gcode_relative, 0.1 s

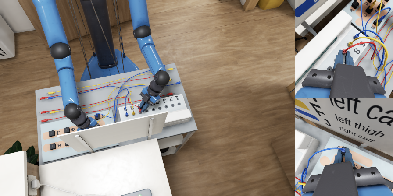R 745 -115 71, 47 34 -81, 58 -81 0, 12. L 638 142 92, 30 -51 -81, -86 -50 0, 12. Base. Camera 1074 27 1248, -39 12 -91, 24 97 3

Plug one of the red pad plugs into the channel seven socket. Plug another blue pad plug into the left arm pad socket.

T1 G91 G1 X-1.1 Y-0.3 Z-4.4 A0.0 B0.0 C0.0 S0.3
T2 G91 G1 X-0.4 Y0.9 Z-4.6 A0.0 B0.0 C0.0 S0.0
